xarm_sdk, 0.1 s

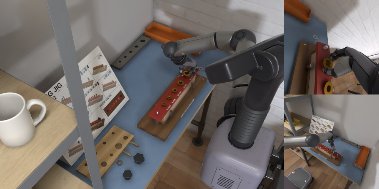R 368 -475 112, 0 0 -100, -70 -71 0, 30, tips 13 18 104, 20 61 106, 5 59 105, -8 36 48. Base. Camera 65 543 1113, 31 -59 -74, -88 -47 0
arm.set_servo_cartesian([367.5, -475.5, 112.2, -179.8, -0.2, -44.5])
arm.set_gripper_position(312)
arm.move_thumb(12.5, 17.8, 104.3)
arm.move_index(20.4, 60.7, 105.5)
arm.move_middle(4.8, 59.2, 104.9)
arm.move_ring(-8.2, 35.9, 48.0)
base.move(0.0, 0.0, 0.0)

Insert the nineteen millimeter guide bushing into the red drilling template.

arm.set_servo_cartesian([367.1, -474.9, 110.9, -179.8, -0.2, -44.5])
arm.set_gripper_position(157)
arm.move_thumb(13.5, 25.3, 102.8)
arm.move_index(19.6, 56.9, 104.6)
arm.move_middle(4.8, 56.6, 104.1)
arm.move_ring(-8.2, 35.9, 47.9)
base.move(0.1, 0.0, 0.0)
